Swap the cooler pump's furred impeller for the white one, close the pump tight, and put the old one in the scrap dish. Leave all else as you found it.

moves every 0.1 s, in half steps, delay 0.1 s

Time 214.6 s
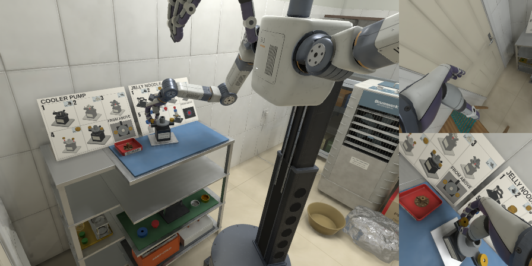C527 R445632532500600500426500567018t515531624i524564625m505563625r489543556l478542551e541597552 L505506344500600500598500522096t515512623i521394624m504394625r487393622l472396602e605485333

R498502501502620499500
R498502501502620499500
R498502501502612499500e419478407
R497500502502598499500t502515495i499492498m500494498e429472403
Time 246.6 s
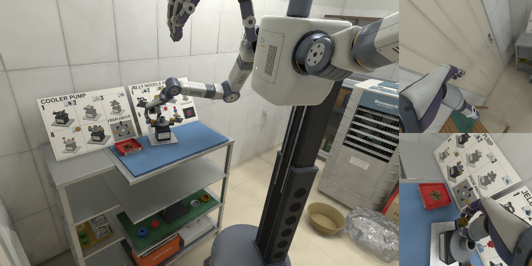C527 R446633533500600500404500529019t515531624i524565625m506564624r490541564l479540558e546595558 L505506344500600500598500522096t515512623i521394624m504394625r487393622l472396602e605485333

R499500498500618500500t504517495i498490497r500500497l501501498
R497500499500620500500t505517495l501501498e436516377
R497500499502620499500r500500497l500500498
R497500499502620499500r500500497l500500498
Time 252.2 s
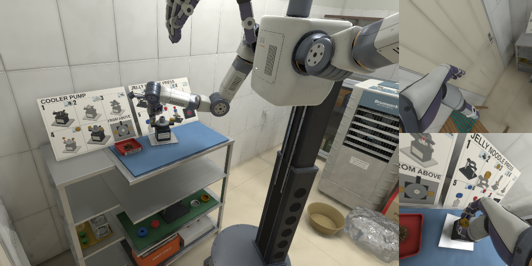C527 R445633532500600501479499598024t518528624i524567625m506567625r490541561l479540555e529600521 L505506344500600500598500522096t515512623i521394624m504394625r487393622l472396602e605485333

R500502500500376500500m500501500r500500502l500500502
R499500498498376501500t500501500r500500502
R502500496498380501500i500498500r500499503l501499503e549462633
R503498498498388501500t500508499i499496499m500497499r500499501l501499502
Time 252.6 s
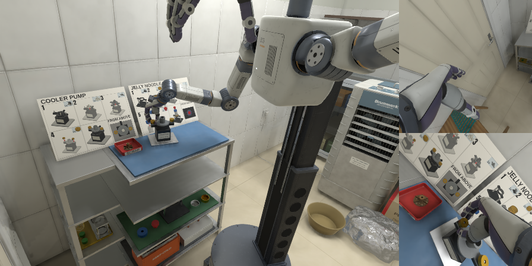C527 R445633533501600501414500550030t517523624i524568626m506569625r490541564l478540558e543601543 L505506344500600500598500522096t515512623i521394624m504394625r487393622l472396602e605485333

R506500501498422501500t498514497i499493498m500494498r500500498l500500499
R505502504498498501500t497518495i499491497m500491497r500500497l501500497
R502500499498550501500i499492498r500500497
R500500496500546500500i498490497r500500497l501501498
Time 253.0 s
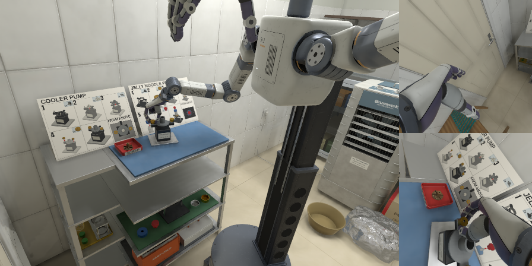C527 R446633533500600500403500523018t516531623i524566625m506564624r490540563l479539557e547595559 L505506345500600500598500522096t515512623i521394624m504394625r487393622l472396602e605485333

Rt502513497i498490498r500500497l500500498
Rt504514496l500500498
Rt505515495m499495498r500501497l500500498
R500500500500500500500t505513496i499492498m500496499r500501497l500501498
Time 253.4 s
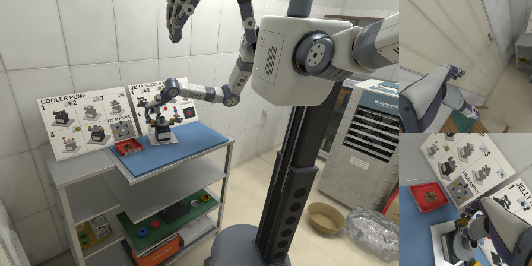C527 R446633533500600500407500536018t514531624i524565625m506563624r490540560l479539554e546598552 L505506344500600500598500522096t515512623i521394624m504394625r487393622l472396602e605485333

R499500498500518500500t504510498i499493498m500498500l500501498
R498500497500538500500r500501498l500501498
R498502497500552500500t503511497i498492498
R498502497500554500500t503513496m500497499l500501499
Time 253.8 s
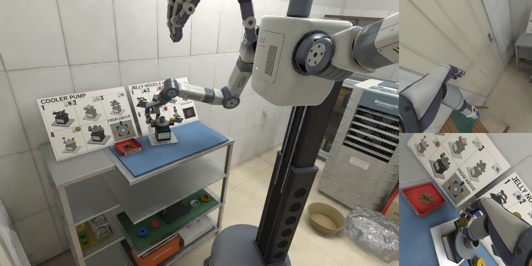C527 R446633533500600500414500551019t515530624i524565625m506563624r490541557l478541552e545600548 L505506344500600500598500522096t515512623i521394624m504394625r487393622l472396602e605485333

R498502497500556500500t504514495i498491497r499501499
R496502498500556500500m500496498
R496502498500556500500r500502499e464502447
R496500498502556499500t505516495i499491497
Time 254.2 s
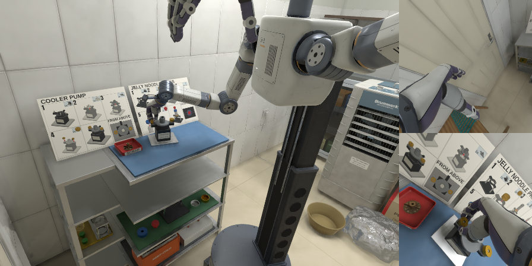C527 R446633533500600500440500580018t515530624i523564625m506562624r490542556l478542551e540603535 L505506344500600500598500522096t515512623i521394624m504394625r487393622l472396602e605485333

R496500498502538499500r500501500
hold
R497500499500504500500
hold
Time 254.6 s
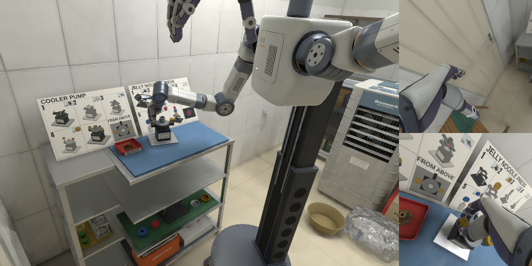C527 R446633532500600501459500591018t515530624i524564625m506563624r490543556l478542551e535602528 L505506344500600500598500522096t515512623i521394624m504394625r487393622l472396602e605485333

hold
R497500499500522500500
R496500500500544500500
R496500500500554500500t506516495i498490497
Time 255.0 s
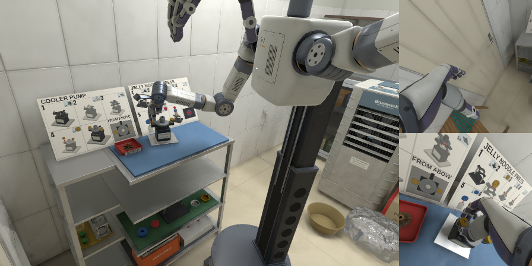C527 R446633532500600500469500595018t515530624i524564625m506562624r490543556l478542551e534602527 L505506344500600500598500522096t515512623i521394624m504394625r487393622l472396602e605485333

R496500500500554500500
R496500500500556500500
R496500500500556500500
R497500502500558500500t508517495
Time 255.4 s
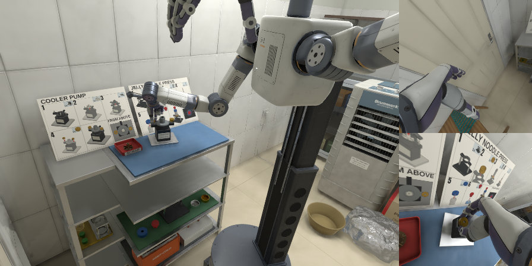C527 R445633532501600500506500600018t515530624i524564625m506563624r490543556l478542551e526600517 L505506344500600500598500522096t515512623i521394624m504394625r487393622l472396602e605485333

R497500502500554500500
R498500501500536500500
hold
Rt505516495i498492498m499493498
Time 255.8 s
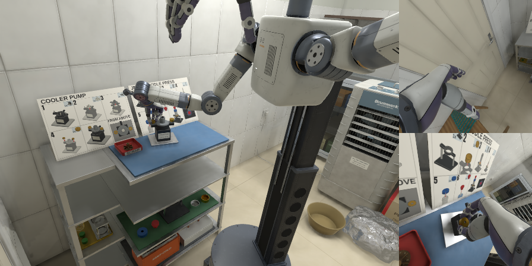C527 R445633532500600500536500593018t518531624i524563625m506564624r490543556l478542551e518595511 L504506344500600500598500522096t515512623i521394624m504394625r487393622l472396602e605485333

hold
hold
R501500502500464500500t502508498i499496499m500497499e529518527
R501500502500426500500t499500500i501500500m501500500
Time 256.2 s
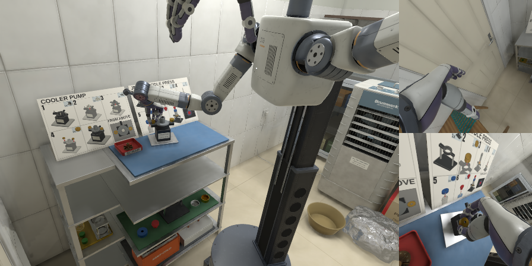C527 R445633532500600500534500594018t518531624i523563625m505564624r490543556l478542551e518595511 L505506344500600500598500522096t515512623i521394624m504394625r487393622l472396602e605485333

R504500502500398500500t500498500i501502500m501503500
R501502502500386500500t498498500i500503500m501504500
R503502501500382500500e584518606
R503500501500380500500i500501500m499500500
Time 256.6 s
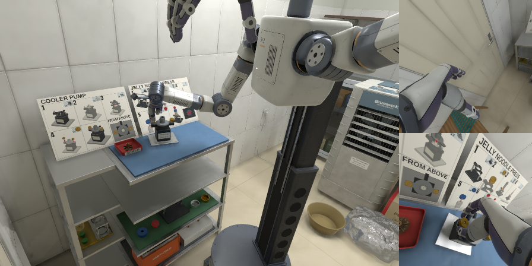C527 R445633533501600501464500593024t518528624i524566625m506566624r490543556l478542551e532602523 L505506344500600500598500522096t515512623i521394624m504394625r487393622l472396602e605485333

R503500501498380501500m500499500
R500500500498382501500t497503500i500497500m500497501r500497510l501497509
R500498500498388501500t498500500i500499500m500502501e533452631
R501498502498408501500t498505499i500498499m500499500r500498507l501499506
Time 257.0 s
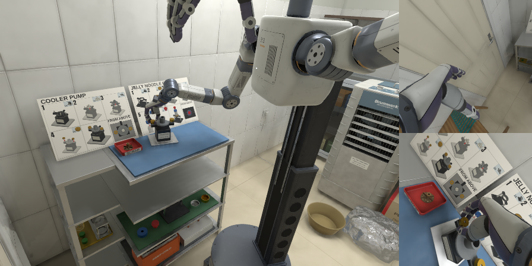C527 R445633532501600501407500536022t519529624i524566625m506566625r490541561l479539556e545600547 L505506344500600500598500522096t515512623i521394624m504394625r487393622l472396602e605485333

R500500504498476501500t497511497i499495498m500496498r500500499l500501499
R499500503497544502500t498516495i499492498m500492497l501500497
R500500500498554501500t500516495m500494498r500500497l501500497
Ri499491498m500494498r500500497l501500498
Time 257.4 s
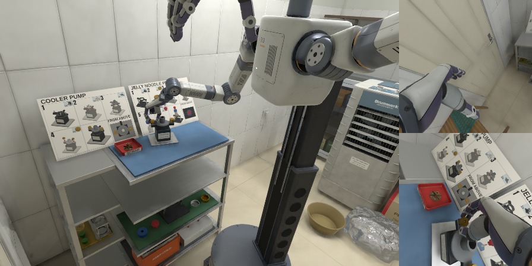C527 R446633532500600500405500530018t516532623i524565625m506565624r490540563l479539557e547597555 L505506344500600500598500522096t515512623i521394624m504394625r487393622l472396602e605485333

R499500503500506500500t503510498i499494499m500496499l500500498
R499500503t504512497i499494498m500495498r500500497l500500498
Rt505514496i498493498m500494498l500500498
R499500503500512500500t505516494i498492497m500493497r500501497l500501498
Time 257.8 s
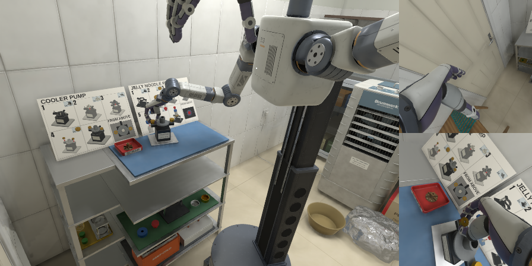C527 R446633532500600500406500535018t516531624i524564625m506565625r490540560l479539554e546598552 L505506344500600500598500522096t515512623i521394624m504394625r487393622l472396602e605485333

R498500501502534499500t505517494i498491497m499492497l500501498
R498500501502550499500
R498500501500556500500t506517495m499493498r500501499l500501499
R498500501500556500500
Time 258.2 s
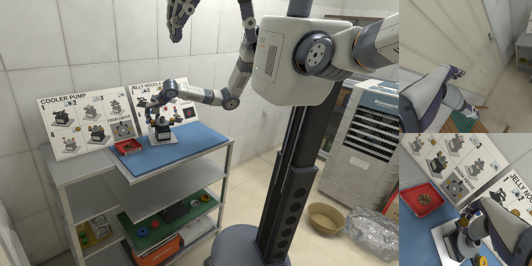C527 R445633532500600500418500557018t515532624i524564625m506564624r490541557l479540552e545601545 L505506344500600500598500522096t515512623i521394624m504394625r487393622l472396602e605485333

R498500501500558500500t508518494i498491498r499501499l500501499
R498500501502556499500
R498500501502556499500e462498455
R497500499502544499500t509518494m500495498r500501499e466494476
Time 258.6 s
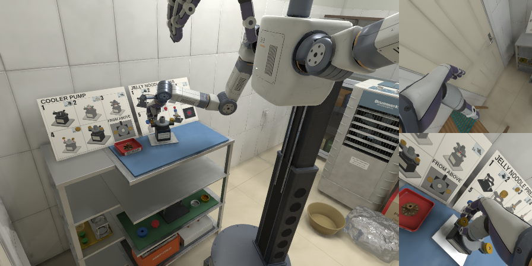C527 R445633532500600500446500584017t517531624i524564625m505563624r490542556l478541551e539603532 L505506344500600500598500522096t515512623i521394624m504394625r487393622l472396602e605485333

R498502501500524500500t505516494m500496498
Rt505515495i498493497
Ri498494498
Rt500515495i498493498m500494498
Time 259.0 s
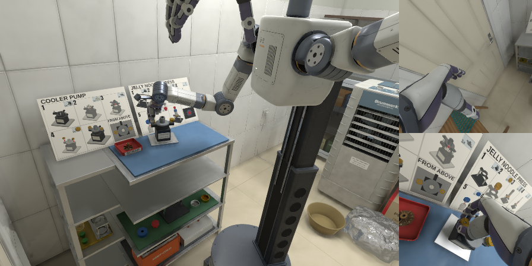C527 R445633532500600500459500591015t523533623i523562625m505564624r490543556l478541551e535602529 L504506344500600500598500522096t515512623i521394624m504394625r487393622l472396602e605485333

R503500501502502499500t499516495
R501500502502518499500
R502500503500538500500
R504500502499548498500t499516495
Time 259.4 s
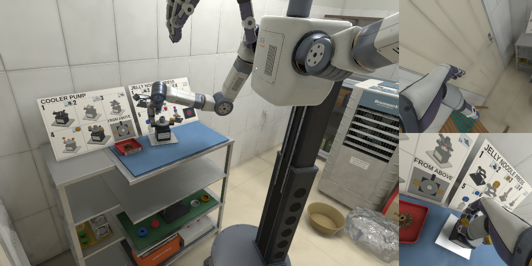C527 R445633532500600501467499594015t522533624i523562625m505564625r490543556l478541551e534602528 L505506344500600500598500522096t515512623i521394624m504394625r487393622l472396602e605485333

R504502502499546498500
R506502501499530498500t501514495i499495498
Rt502513496
Rt502512496i499497499
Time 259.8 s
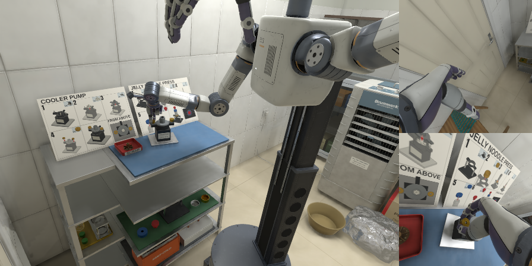C527 R444633532500600500492500600015t521534623i523561624m505565625r490543556l478541551e528600521 L504506344500600500598500522096t515512623i521394624m504394625r487393622l472396602e605485333

R508500502t499513496i499496499m500492497
Rt499514495i499495499m500491497
Rt499507498i500497499m500496499
Rt500499500i500500499m499500500
Rt500498500i500502500m500502500
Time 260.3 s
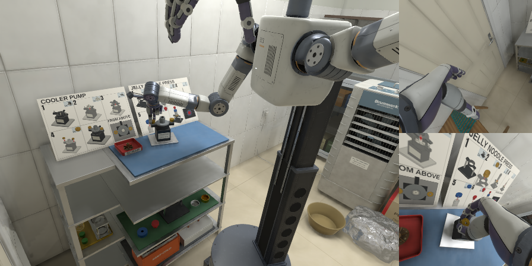C527 R444633532500600500492500600015t522533623i523561625m506565625r490543556l478541551e527600520 L504506344500600500598500522096t515512623i521394624m504394625r487393622l472396602e605485333

Rt500496500i499504500m500504500
R506502501500500500500t499497500i499503500m500504500
Ri500502500m500502500
hold
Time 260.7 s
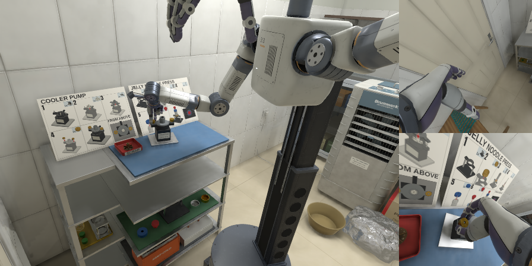C527 R445633533500600500493500600024t523528624i523565624m505569625r490543556l478541551e528600520 L505506344500600500598500522096t515512623i521394624m504394625r487393622l472396602e605485333

R499500498
R499492498t499500500
R500480500m500499500
R507462500t499499500i500501500r500500501l500500501
R522448498t497498500i500502500m501500500r500500503l500500503
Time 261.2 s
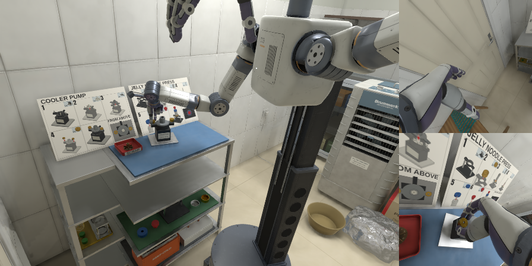C527 R445632532500600500493500600024t522528624i523566625m505569625r490543556l478541551e528600520 L505506344500600500598500522096t515512623i521394624m504394625r487393622l472396602e605485333

R542442495t496497500i500503500m501501500r500499503l500499503
R562442489t496497500r500498506l501498506e534514479
R575444488t497498501i500502501r500498505e547518437
R584446487t498499501r500500504l500500503e556516410
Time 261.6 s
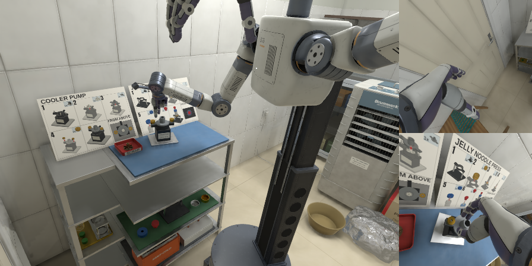C527 R453620532500600500493500600029t518525624i523568625m506569625r490541560l478540555e531602520 L505506344500600500598500522096t515512623i521394624m504394625r487393622l472396602e605485333

R582452488t498499500r500500502l500500502e553510416
R575460491r500500502e547504432
R558474494t499500500e538502452
R541486498r500500502e529500472
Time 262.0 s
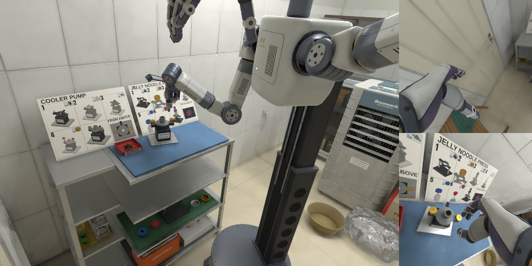C527 R469610529500600500493500600031t515524624i523570626m506569625r490541564l478540559e542604504 L505506344500600500598500522096t515512623i521394624m504394625r487393622l472396602e605485333

R525496498l501500501e519502485
hold
R503502498
hold
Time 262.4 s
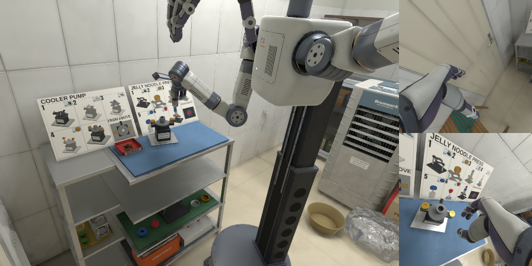C527 R475608529500600500493500600031t515524625i523570626m506569625r490541566l479539560e547604500 L505506344500600500598500522096t515512623i521394624m504394625r487393622l472396602e605485333

R500500500
hold
hold
hold
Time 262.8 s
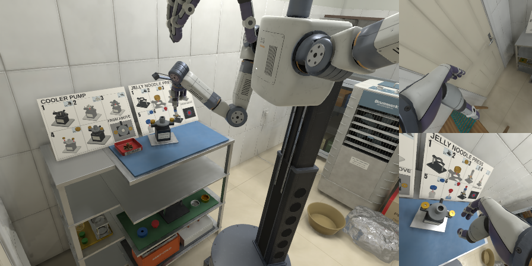C527 R475608528500600500493500600031t515524625i523570626m506569625r490541566l479539560e547604500 L505506344500600500598500522096t515512623i521394624m504394625r487393622l472396602e605485333

hold
hold
hold
hold
